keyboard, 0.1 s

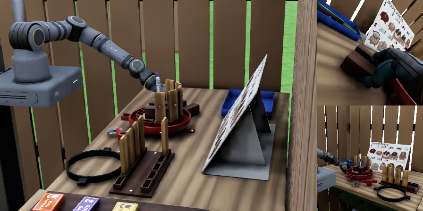R 36 643 1714, 34 94 -10, 66 -31 -68, 26, tips 13 19 104, 21 58 105, 4 58 105. Base. Camera 670, -1 35 94, 100 4 0

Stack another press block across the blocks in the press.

> d3 r13 s3 i1 q1 x14
